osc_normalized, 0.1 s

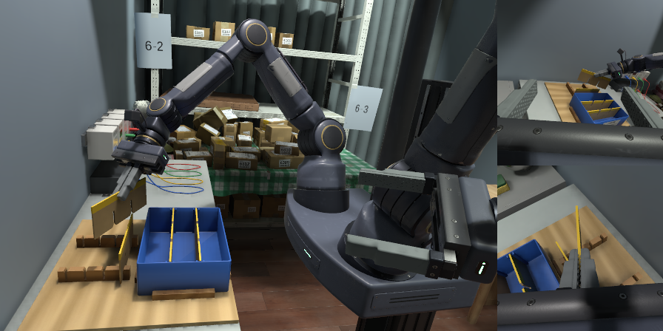R 590 -16 969, 39 66 -64, 86 -52 -1, 2. L 279 373 1121, 82 -57 -7, -52 -80 31, 110. Base. Camera 499 681 1276, -24 -92 -32, -97 22 9

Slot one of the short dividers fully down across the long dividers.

[-0.051, -0.007, -0.002, -0.004, 0.004, -0.118, 1.00, 0.000, 0.000, 0.000, 0.000, 0.000, 0.000, -1.00, 0.000, 0.000, 0.000]
